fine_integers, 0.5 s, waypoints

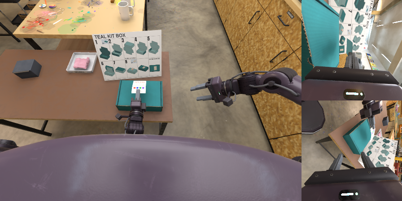R 426 -207 218, 17 70 -69, 37 61 70, 59. L 452 86 168, 99 4 -11, 11 0 99, 0. Base. Camera 116 1 740, 45 2 -89, 5 -100 0
42601,-20700,21847,6561,28095,12277,5893,45229,8566,16770,12673,13154,11820,19,0,0,0

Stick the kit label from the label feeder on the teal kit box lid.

47165,-11471,21847,4195,29061,8035,4797,45476,7577,14770,12698,13129,11795,31,2,15,1
